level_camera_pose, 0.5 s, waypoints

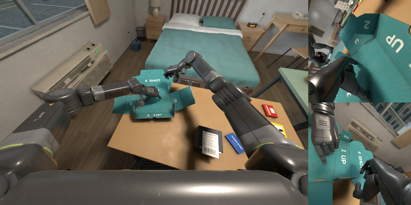R 122 527 572, 0 100 0, -88 0 47, 16, tips 17 24 106, 18 67 107, 6 43 74, -10 40 65, -22 39 59. L -9 598 450, -4 97 25, -98 1 -21, 72, tips 15 13 123, 15 -105 124, 7 -43 74, -10 -40 66, -22 -39 59. Base. Head 0 54. Camera 1411, 0 82 57, 100 0 0
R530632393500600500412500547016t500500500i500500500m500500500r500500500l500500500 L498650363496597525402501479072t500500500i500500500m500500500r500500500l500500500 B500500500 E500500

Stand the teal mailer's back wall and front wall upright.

Ri499502501m500500501r500500501l501500500 L497654362495597524402500479058t505477505i503513503r500500499
